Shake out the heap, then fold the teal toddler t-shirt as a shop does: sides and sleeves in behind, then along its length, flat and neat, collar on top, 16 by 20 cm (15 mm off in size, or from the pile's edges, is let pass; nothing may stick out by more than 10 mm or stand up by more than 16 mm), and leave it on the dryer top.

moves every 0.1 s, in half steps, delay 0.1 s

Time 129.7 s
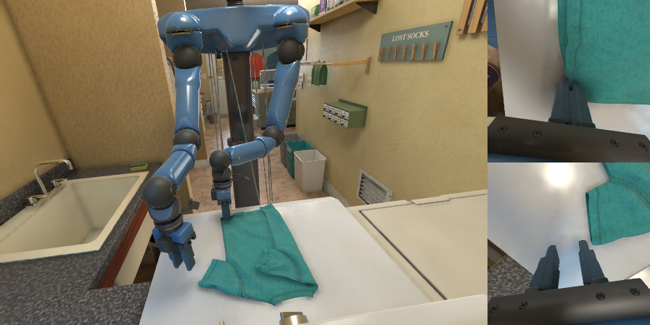C523 R450626364510599496593489465031e443564446 L473637425501599489511489401004e526579491

R532504502 L499496502493500502500
R532506502 L499496502493500502500
R530506504 L500496500493500502500
R526508506 L500496500493500502500
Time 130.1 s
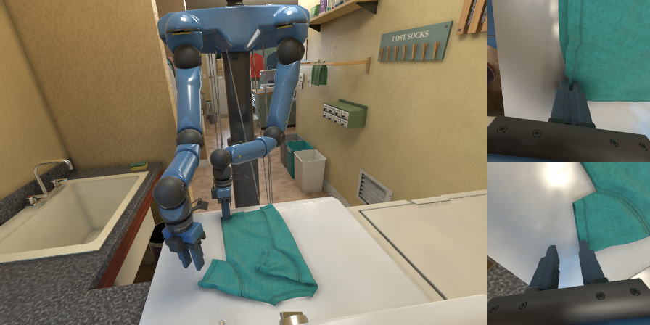C523 R456627364510599496593490465031e446564446 L473636425500599484511484402004e528580493

R523510503 L499496502492500501500
R520514503 L499496502488500503500
R519520502 L499496502485500503500
R516524503 L502496501485500503500
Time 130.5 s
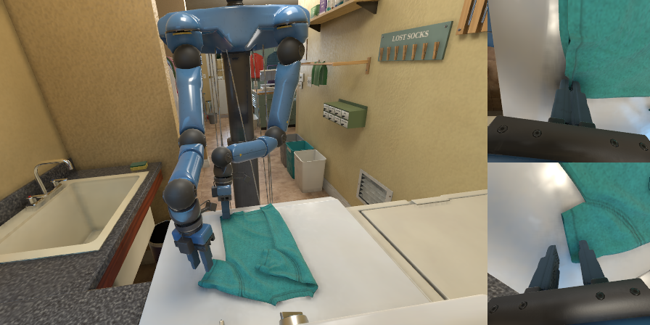C523 R462630365510599496593490465031e448565446 L473635426498597477511477403004e530581496

R512526502 L502496501483500505500
R506522502 L500496500486500504500
R502514501 L500498500490498502500
R500506500 L500498500
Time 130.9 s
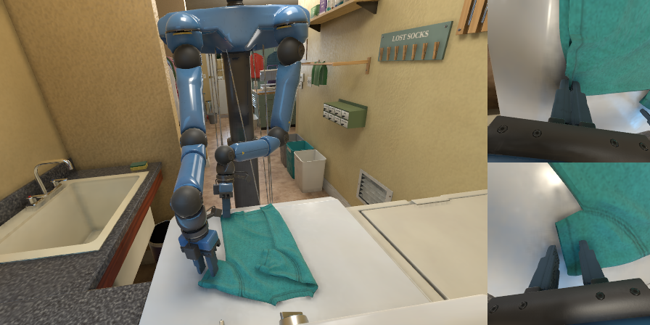C523 R464635365510599497593490465031e449564446 L473635426495594466512467406004e533583501

L499498502497500500500
R500500500
L500500500
R500500500500500500495
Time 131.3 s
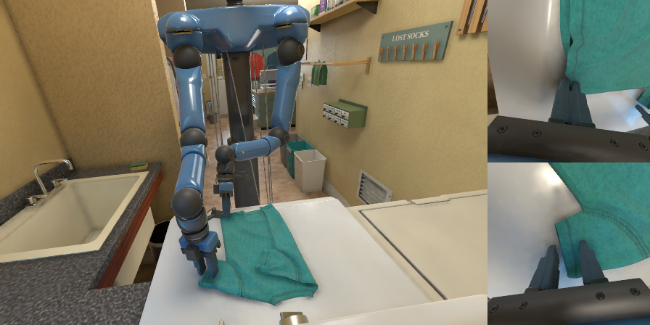C523 R464636365510599496593490465031e449564445 L473634426495593464513465407004e534583502

hold
R500502500500500500490
R503502500
R504500498500500500495
R507500498
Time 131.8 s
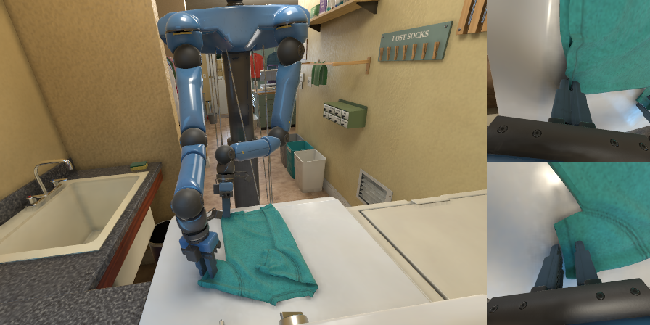C523 R465637365510599497593490465016e449563445 L473634426495593464513465407004e534583502

R507500498500500500495
R506502499
R504502498500500500497
R504500498
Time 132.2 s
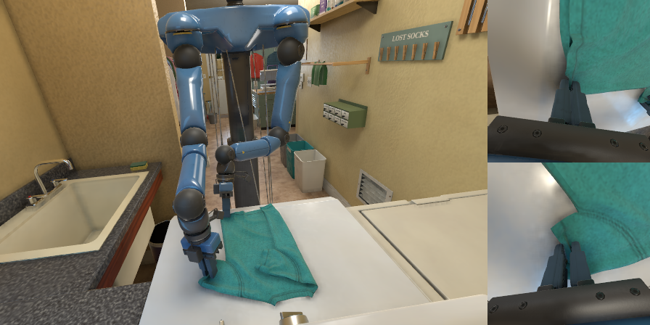C523 R466637365510599497593490465011e450563444 L473634426495593464513465407004e534583502

R506502499500500500495
R506502499
R506502499
R506502499
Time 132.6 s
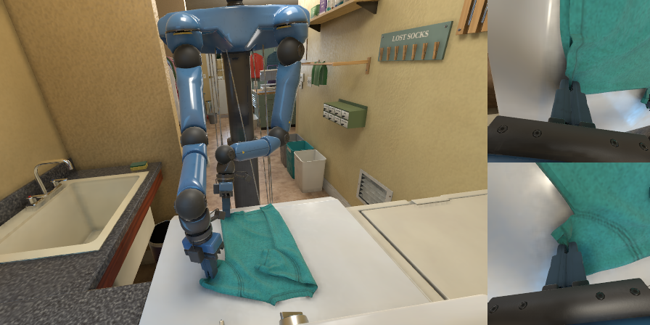C523 R467637364510599496593489465004e450562444 L473634426495593464513465407004e534583502

R504502498
R503502500
hold
hold
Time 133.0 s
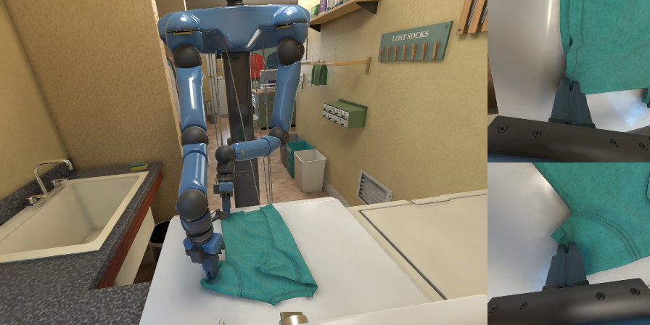C523 R467637364510599496593489465003e451562443 L473634426495593464513465407004e534583502

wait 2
R502496501498500496500 L500498500496498505500
R502490501495498491500 L502496501490496512500
R504482501492494488500 L502494501483494517500
R506476502491494485500 L502490501480492522500
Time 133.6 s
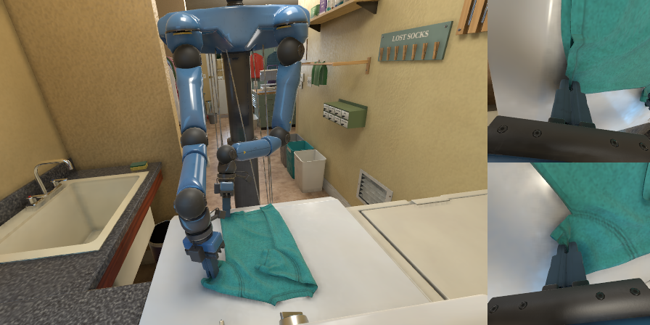C523 R468636364513599495593486466003e450564445 L473634426491592461516463409004e536584504

R504474501491494485500 L503490503480492525500
R504476501490492487500 L503490503483490525500
R507478503489492494500 L503490500487488526500
R509476502492492501500 L503492500490486528500
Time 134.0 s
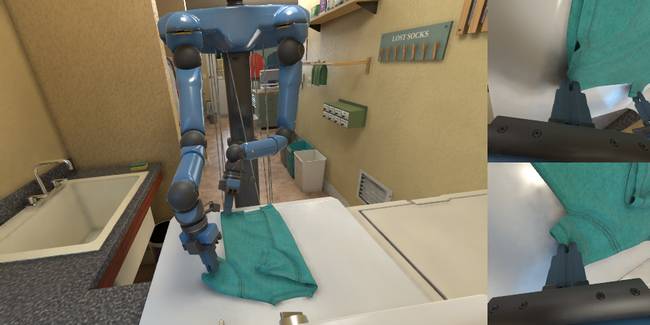C523 R469631364524596488592474472003e447568450 L473632426479583448529455416004e544586511

R512476502492490504500 L504492501492484529500
R517478501492490504500 L504492501495484529500
R517480504492492504500 L504492501495486529500
R517480504492492504500 L503492503493486528500
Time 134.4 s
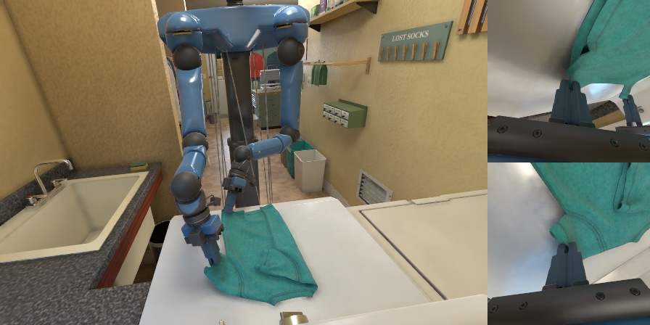C523 R472626364523596484594474480003e448570453 L474630426468574441548459423004e550586517

R517484504492490504500 L503492503493484528500
R519486502491490505500 L504492501493484528500
R519490502491490508500 L507494501497482526500
R517492504494490511500 L507496501502480527500
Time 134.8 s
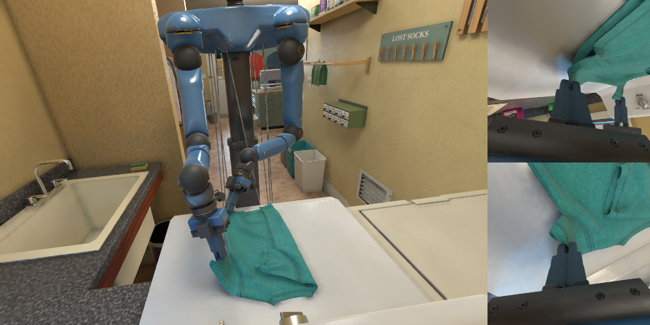C523 R475622365521595479596476488003e450572456 L475629426461563433564467431004e555586521

R517492504494492513500 L506496502504480527500
R517492504494492513500 L506496502506480525500
R520494503494490513500 L507496503506480525500
R520494503494490513500 L509496502503480525500
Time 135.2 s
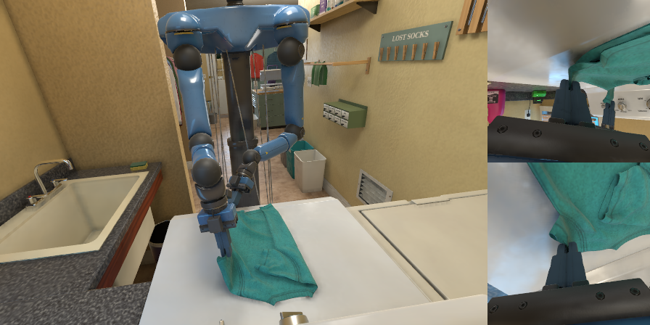C523 R479620366514596476599485496003e453572458 L476628427459557429579483441004e557585524

R520494503494490513500 L507496501503480525500
R522494505494490513500 L506496502504480527500
R520494503494490513500 L509496502506478525500
R520496503494490513500 L509496502506478525500
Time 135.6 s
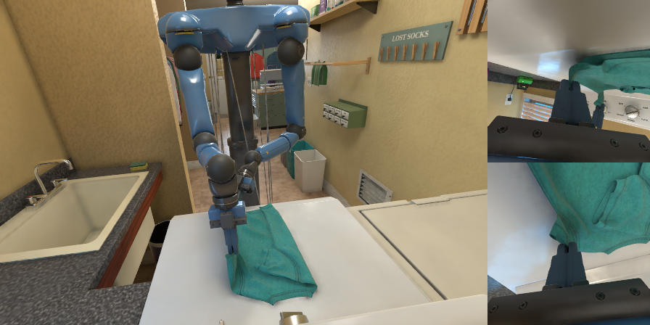C523 R484619366505596472600495504003e457572458 L478627427460552425588501453004e559585525

R520496503494490513500 L507496501504480527500
R517498504494492513500 L507498501503480525500
R516498503494492513500 L507498501504480524500
R514498501496492512500 L507498501504480524500
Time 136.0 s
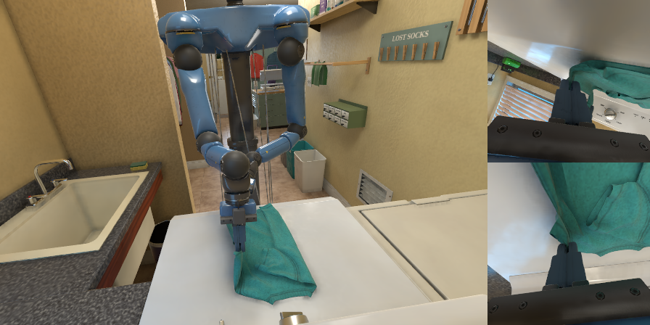C523 R488619367498595469599506510003e460572459 L480626427462547420593520468004e561585526

R509498502497494507500 L504500501503488515500
R503500503
L500498500502498501500
hold
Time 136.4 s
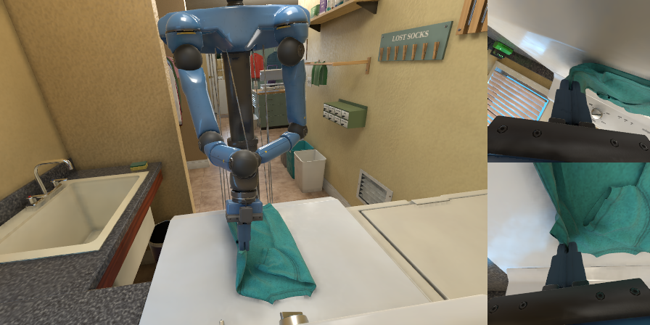C523 R490618367493594466598512514003e462572460 L481626427464545418592531477004e561584526

hold
hold
R507500501499496504500 L503500500504492511500
R512500502500494510500 L506500499508482519500
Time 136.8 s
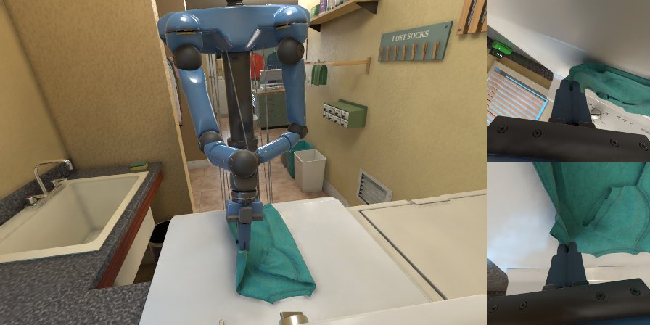C523 R490618367493594466598512514003e462572460 L481626427465545418592531478004e561585526

R513500503498494512500 L507500501511478522500
R513500503498494512500 L507500501510478523500
R515502504497492510500 L506500502510478523500
R513500503497492510500 L506502502510478523500
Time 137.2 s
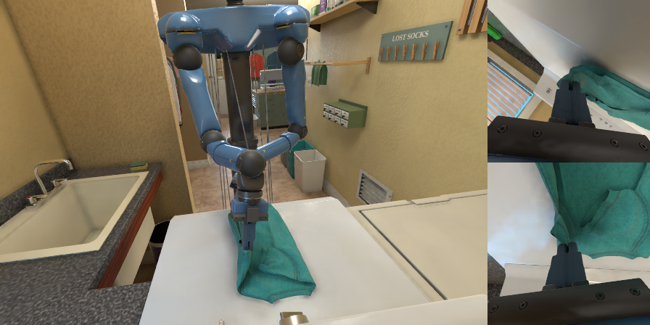C523 R493619368488593465596520518003e464571460 L482626427470546416588547494004e561585526

R512502502498494512500 L506500499510478523500
R512502502498494512500 L504502501510478523500
R512502502497494510500 L506502502511478522500
R513502503497494510500 L506502502511480522500
